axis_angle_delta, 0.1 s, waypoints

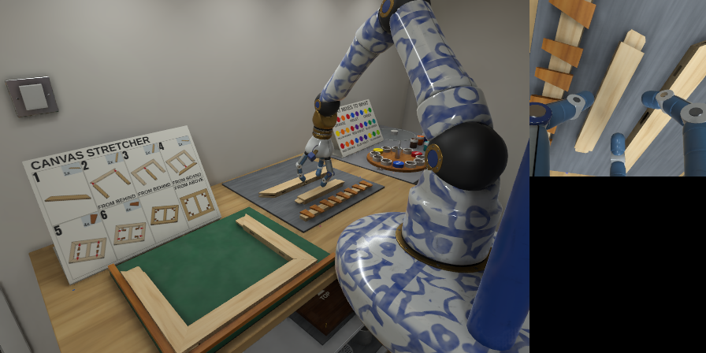R 527 -199 875, 13 0 -99, 99 -11 12, 61, tips 0 -38 147, 33 20 147, -33 19 147. Base. Camera -91 556 1325, 69 -59 -42, -66 -75 -2

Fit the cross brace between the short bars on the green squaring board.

position: 0.0 -3.5 -0.9; rotation: -0.04 0.77 0.63 4.6; gripper: 6.0; thumb: 0.0 0.0 0.0; index: 0.0 0.0 0.0; middle: 0.1 -0.1 0.0
base: 0.0 0.0 0.0
